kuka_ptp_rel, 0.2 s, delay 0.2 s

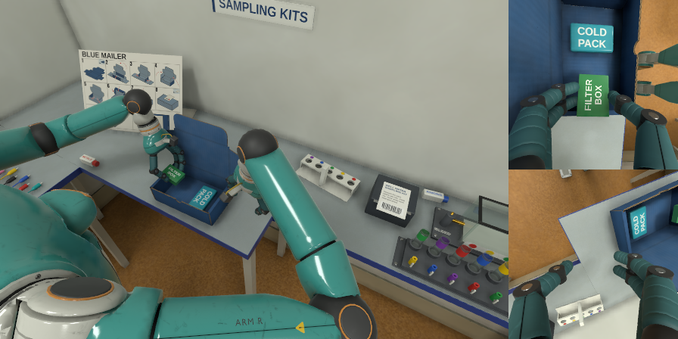R joints 54 68 -30 121 83 -90 -16, 430 -226 157, 16 22 -96, 26 93 25, 59, tips 0 -39 145, 12 38 147, -12 37 146. L joints 60 36 -38 97 73 -97 60, 457 70 80, -7 -30 -95, -100 -1 8, 40, tips 0 29 145, 12 -28 146, -12 -28 146. Torso joints 471. Base. Camera 63 -462 724, 59 35 -72, 50 -87 -1

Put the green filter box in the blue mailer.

R: PTP_REL {A1 0.05, A2 -0.07, A3 -0.06, A4 -0.17, A5 -0.02, A6 -0.01, A7 -0.09}
R: GRIP(59.5)
L: PTP_REL {A1 -0.79, A2 -1.12, A3 -1.17, A4 -1.67, A5 -1.49, A6 1.71, A7 -0.97}
L: GRIP(19.6)
L: SET_middle({middle_x 0.0, middle_y 2.0, middle_z -0.5})
